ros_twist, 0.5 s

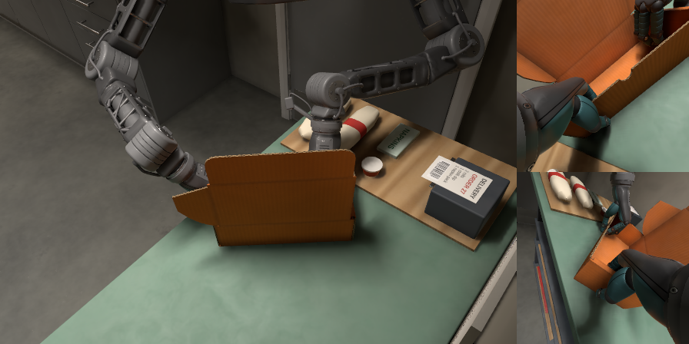R 522 -200 848, 5 -3 -100, 8 100 -3, 7, tips 15 39 124, 21 61 125, 4 61 123, -12 62 120. L 481 16 837, -5 0 -100, -98 18 5, 0, tips 16 -37 124, 21 -49 125, 5 -48 123, -13 -47 122. Base. Camera 1120 -81 1608, -67 -3 -74, 5 100 -8

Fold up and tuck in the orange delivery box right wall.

right_twist: {linear: {x: -0.010, y: 0.000, z: 0.081}, angular: {x: 0.21, y: -0.03, z: -0.09}}
right_gripper: {position: 0.040}
right_thumb: {thumb_x: 0.000, thumb_y: -0.040, thumb_z: 0.003}
right_index: {index_x: 0.000, index_y: 0.025, index_z: 0.002}
right_middle: {middle_x: 0.000, middle_y: 0.023, middle_z: 0.005}
right_ring: {ring_x: 0.000, ring_y: 0.022, ring_z: 0.002}
left_twist: {linear: {x: 0.000, y: 0.000, z: 0.000}, angular: {x: 0.00, y: 0.00, z: 0.00}}
left_gripper: {position: 0.000}
left_thumb: {thumb_x: 0.000, thumb_y: 0.000, thumb_z: 0.000}
left_index: {index_x: 0.000, index_y: 0.000, index_z: 0.000}
left_middle: {middle_x: 0.000, middle_y: 0.000, middle_z: 0.000}
left_ring: {ring_x: 0.000, ring_y: 0.000, ring_z: 0.000}
cmd_vel: {linear: {x: 0.000, y: 0.000}, angular: {z: 0.000}}
